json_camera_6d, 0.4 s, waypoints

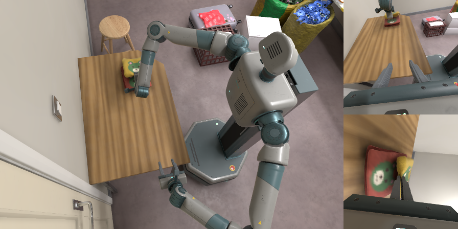R -235 -268 1542, -24 -52 82, -6 -83 -55, 5. L -29 263 1248, -24 -39 89, 97 -19 17, 60. Base. Camera 1387, 8 -42 -90
{"right": {"position": [-0.235, -0.268, 1.542], "rotation": [-0.968, 0.182, -0.173, -0.058, -0.833, -0.550], "gripper": 0.005}, "left": {"position": [-0.029, 0.263, 1.248], "rotation": [-0.098, -0.902, -0.421, 0.967, -0.187, 0.175], "gripper": 0.060}, "base": [0.000, 0.000, 0.000]}

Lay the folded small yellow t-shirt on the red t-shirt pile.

{"right": {"position": [-0.229, -0.234, 1.541], "rotation": [-0.968, 0.182, -0.173, -0.058, -0.832, -0.552], "gripper": 0.000}, "left": {"position": [-0.029, 0.263, 1.248], "rotation": [-0.098, -0.902, -0.422, 0.967, -0.187, 0.175], "gripper": 0.060}, "base": [0.000, 0.000, 0.000]}
